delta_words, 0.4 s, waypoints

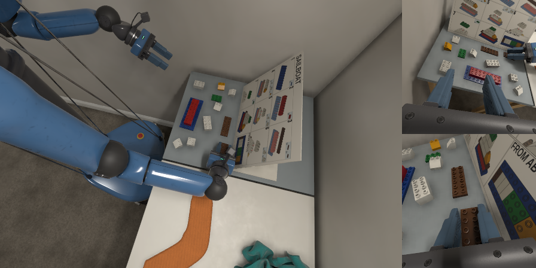R 131 733 265, 25 54 80, 95 0 -30, 31. L -106 562 552, 80 56 -22, -18 -12 -98, 50. Base. Camera 1512, 4 91 40, 100 -5 0

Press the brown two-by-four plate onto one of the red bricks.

R left 13 up 27 away 12 tipaway 0 close 30 L right 0 tipaway 0 B500499500
